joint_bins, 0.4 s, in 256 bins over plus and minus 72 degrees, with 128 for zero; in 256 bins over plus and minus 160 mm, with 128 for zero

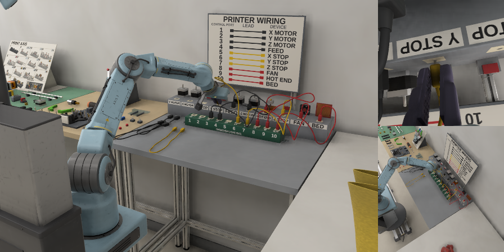R joints -24 52 -55 73 60 48 -61, 795 -38 948, 67 0 -74, 0 100 0, 11. Torso joints 399. Base. Camera -642 -770 1419, 80 49 -34, 52 -86 -1

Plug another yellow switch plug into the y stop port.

128 129 129 129 130 126 127 0 128 128 128 128
